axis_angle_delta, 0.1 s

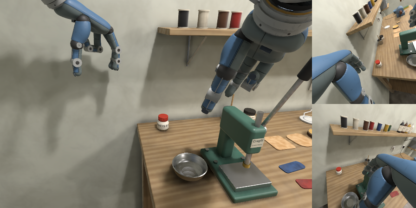R 695 -119 314, 0 35 -94, 100 0 1, 119, tips 27 -1 199, 42 143 200, 11 146 200, -19 64 107. L 665 312 333, -1 1 -100, -99 15 1, 119, tips 27 0 199, 41 -142 200, 11 -146 199, -18 -65 107. Camera 226 -229 480, 77 50 -40, 55 -83 2

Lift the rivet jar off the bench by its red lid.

right position: -4.1 2.7 -4.0; rotation: 1.00 0.03 0.00 21.2; gripper: 10.7; thumb: 0.0 0.7 -0.1; index: 0.0 -0.5 0.0; middle: 0.0 -0.8 0.0; ring: 0.1 0.0 0.0
left position: 5.1 -3.2 -4.6; rotation: 0.08 -0.15 -0.99 8.7; gripper: 10.4; thumb: 0.0 -0.6 -0.1; index: 0.1 1.2 0.0; middle: 0.0 1.2 0.0; ring: 0.0 0.1 0.0
